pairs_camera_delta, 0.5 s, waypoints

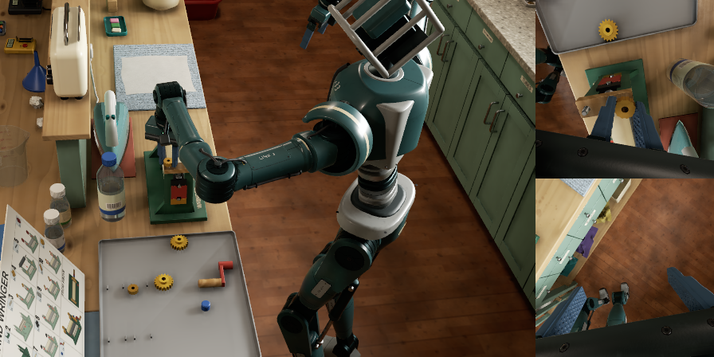R 140 -437 2203, -32 63 71, 50 -52 69, 110. L -262 -48 1888, -9 76 65, -97 -22 12, 24. Base. Camera 2286, 9 -75 -65

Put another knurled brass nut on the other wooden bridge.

R: position x=-1 y=+0 z=+0 rotation rx=+0.0 ry=+0.0 rz=+0.0 | L: position x=-2 y=+3 z=+1 rotation rx=-4.7 ry=+40.5 rz=+35.0 grip=-10 | base forward=+0 left=+0 turn_left=+0.0
